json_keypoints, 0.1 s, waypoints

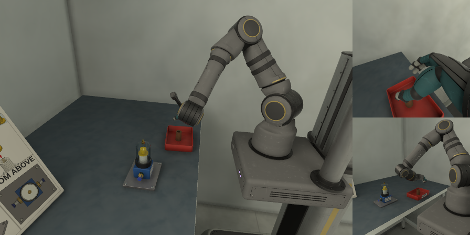R 380 -90 971, 53 -58 -61, -74 -67 0, 58, tips 13 4 105, 18 74 105, 3 74 105. Base. Camera 362 699 1371, 5 -89 -46, -100 -8 5
{"arm": {"points": [315.9, -20.3, 1045.0, 408.6, -64.1, 971.7, 351.2, -116.3, 971.3], "thumb": [12.7, 4.2, 104.8], "index": [18.0, 74.4, 105.4], "middle": [3.2, 74.4, 105.5]}, "base": [0.0, 0.0, 0.000]}

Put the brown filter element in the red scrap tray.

{"arm": {"points": [313.4, -18.2, 1087.1, 407.4, -61.5, 1014.7, 349.1, -115.3, 1014.4], "thumb": [12.8, 3.3, 104.7], "index": [18.0, 74.4, 105.0], "middle": [3.3, 75.2, 105.4]}, "base": [0.6, 0.9, 0.000]}
